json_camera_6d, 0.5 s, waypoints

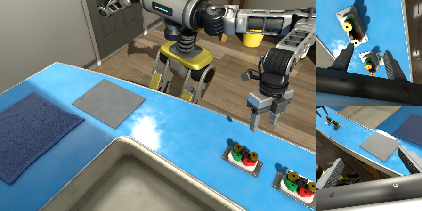R -256 -477 983, 23 93 -30, -97 19 -17, 110. L 317 56 690, 10 79 61, 93 -28 22, 60. Base. Camera 688, -3 -70 -72
{"right": {"position": [-0.256, -0.477, 0.983], "rotation": [0.102, -0.329, -0.939, -0.968, 0.187, -0.170], "gripper": 0.110}, "left": {"position": [0.317, 0.056, 0.690], "rotation": [-0.346, -0.548, 0.761, 0.933, -0.285, 0.219], "gripper": 0.060}, "base": [0.000, 0.000, 0.000]}

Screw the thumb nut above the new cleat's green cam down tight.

{"right": {"position": [-0.256, -0.477, 0.983], "rotation": [0.101, -0.329, -0.939, -0.968, 0.186, -0.170], "gripper": 0.110}, "left": {"position": [0.401, 0.027, 0.698], "rotation": [-0.327, -0.430, 0.841, 0.932, -0.296, 0.211], "gripper": 0.060}, "base": [0.000, 0.000, 0.000]}
